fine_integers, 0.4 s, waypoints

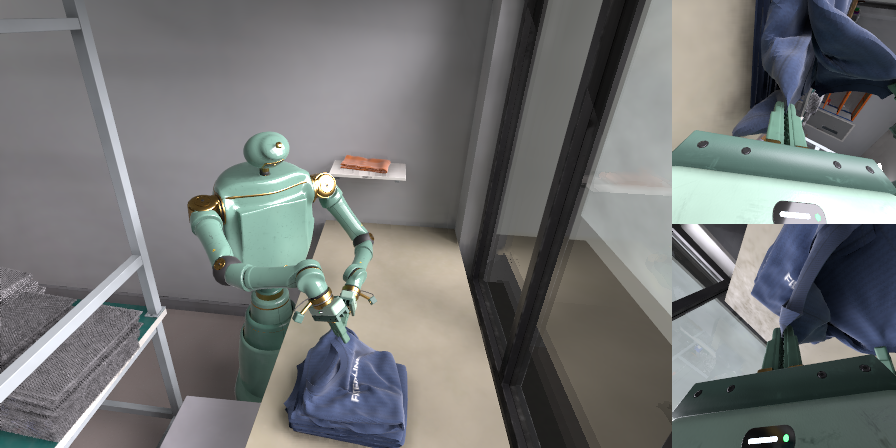R 690 -49 1064, 44 27 -85, -84 -22 -50, 3. L 515 59 909, 60 -65 -46, 31 -34 89, 3. Base. Camera 1395 -517 1877, -75 47 -47, 53 85 1
69018,-4891,106391,-21090,15567,-2743,310,51494,5860,90862,19435,7553,4559,327,0,0,0

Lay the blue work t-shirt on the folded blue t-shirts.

69014,-4897,106402,-21078,15566,-2750,0,51801,5449,90353,18757,7295,4763,0,-25,3,-2
